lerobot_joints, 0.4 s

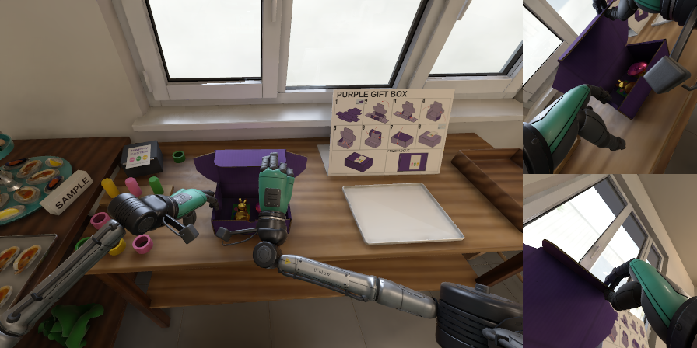R joints 34 25 -72 95 -80 -80 100, 541 -60 205, 95 -20 -23, 23 -1 97, 0, tips 15 44 122, 24 59 125, 7 58 125, -10 43 56, -22 42 51. L joints 15 39 -30 115 33 -57 10, 469 126 83, 12 -7 -99, -86 50 -13, 84, tips 15 3 125, 23 -97 125, 7 -96 125, -10 -40 66, -22 -39 60. Torso joints 290. Base. Head -3 40. Camera 116 -5 589, 72 -5 -70, -6 -100 0
{"right_j1.pos": 34.3, "right_j2.pos": 24.9, "right_j3.pos": -72.4, "right_j4.pos": 94.9, "right_j5.pos": -79.7, "right_j6.pos": -79.7, "right_j7.pos": 100.4, "right_grip.pos": 0, "right_thumb_x.pos": 15.2, "right_thumb_y.pos": 43.6, "right_thumb_z.pos": 121.7, "right_index_x.pos": 24.0, "right_index_y.pos": 59.1, "right_index_z.pos": 125.2, "right_middle_x.pos": 7.5, "right_middle_y.pos": 58.5, "right_middle_z.pos": 125.2, "right_ring_x.pos": -9.9, "right_ring_y.pos": 43.1, "right_ring_z.pos": 55.9, "right_little_x.pos": -21.7, "right_little_y.pos": 41.5, "right_little_z.pos": 51.2, "left_j1.pos": 14.7, "left_j2.pos": 39.1, "left_j3.pos": -29.6, "left_j4.pos": 115.1, "left_j5.pos": 32.7, "left_j6.pos": -56.6, "left_j7.pos": 9.9, "left_grip.pos": 88, "left_thumb_x.pos": 14.7, "left_thumb_y.pos": 2.7, "left_thumb_z.pos": 124.6, "left_index_x.pos": 23.2, "left_index_y.pos": -96.6, "left_index_z.pos": 125.2, "left_middle_x.pos": 6.5, "left_middle_y.pos": -96.3, "left_middle_z.pos": 125.2, "left_ring_x.pos": -10.0, "left_ring_y.pos": -39.7, "left_ring_z.pos": 66.3, "left_little_x.pos": -21.7, "left_little_y.pos": -39.3, "left_little_z.pos": 59.8, "t1.pos": 290.1, "forward.pos": 0.0, "left.pos": 0.0, "turn_left.pos": 0.0, "pan.pos": -3.4, "tilt.pos": 39.8}

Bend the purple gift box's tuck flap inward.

{"right_j1.pos": 34.6, "right_j2.pos": 22.0, "right_j3.pos": -75.1, "right_j4.pos": 84.9, "right_j5.pos": -84.9, "right_j6.pos": -82.1, "right_j7.pos": 109.1, "right_grip.pos": 4, "right_thumb_x.pos": 15.2, "right_thumb_y.pos": 44.6, "right_thumb_z.pos": 120.7, "right_index_x.pos": 24.0, "right_index_y.pos": 61.1, "right_index_z.pos": 125.2, "right_middle_x.pos": 8.2, "right_middle_y.pos": 62.9, "right_middle_z.pos": 125.5, "right_ring_x.pos": -10.0, "right_ring_y.pos": 43.4, "right_ring_z.pos": 55.7, "right_little_x.pos": -21.0, "right_little_y.pos": 40.7, "right_little_z.pos": 51.8, "left_j1.pos": 15.7, "left_j2.pos": 38.6, "left_j3.pos": -30.4, "left_j4.pos": 113.6, "left_j5.pos": 33.3, "left_j6.pos": -57.6, "left_j7.pos": 9.4, "left_grip.pos": 90, "left_thumb_x.pos": 14.8, "left_thumb_y.pos": 2.4, "left_thumb_z.pos": 124.2, "left_index_x.pos": 23.3, "left_index_y.pos": -96.7, "left_index_z.pos": 125.2, "left_middle_x.pos": 6.0, "left_middle_y.pos": -101.6, "left_middle_z.pos": 126.8, "left_ring_x.pos": -10.1, "left_ring_y.pos": -39.6, "left_ring_z.pos": 66.3, "left_little_x.pos": -21.5, "left_little_y.pos": -39.3, "left_little_z.pos": 59.9, "t1.pos": 290.0, "forward.pos": 0.0, "left.pos": 0.0, "turn_left.pos": 0.0, "pan.pos": -3.4, "tilt.pos": 39.8}
